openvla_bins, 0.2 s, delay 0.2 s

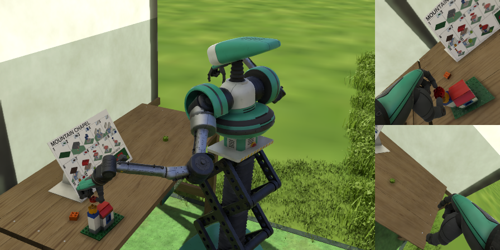R 175 -267 2209, -3 90 43, -93 -19 32, 49, tips 15 3 124, 15 91 125, 7 44 74, -10 40 66, -22 39 59. L -360 288 1389, -3 90 44, 89 23 -40, 15, tips 17 -25 107, 18 -66 108, 6 -45 62, -10 -43 56, -22 -42 51. Base. Camera 1798, 3 -90 -43

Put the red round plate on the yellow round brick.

128 128 128 128 128 128 130 128 128 128 128 128 128 128 128 128 128 128 128 128 128 128 128 129 128 128 127 128 0 128 128 128 128 128 128 128 128 128 128 128 128 128 128 128 128 128 128
